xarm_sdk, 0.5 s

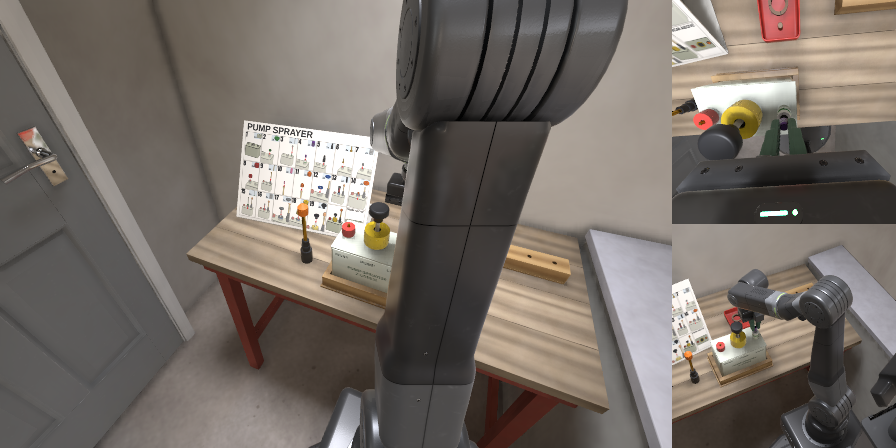R 452 96 204, -1 0 -100, 1 -100 0, 11. Base. Camera -92 34 676, 69 30 -66, 40 -92 0
arm.set_servo_cartesian([452.3, 96.3, 204.3, -180.0, 0.3, 0.4])
arm.set_gripper_position(84)
base.move(0.0, 0.0, 0.0)

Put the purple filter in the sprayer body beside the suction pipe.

arm.set_servo_cartesian([451.1, 96.4, 196.7, -179.8, -0.2, 0.0])
arm.set_gripper_position(1)
base.move(0.0, 0.1, 0.0)
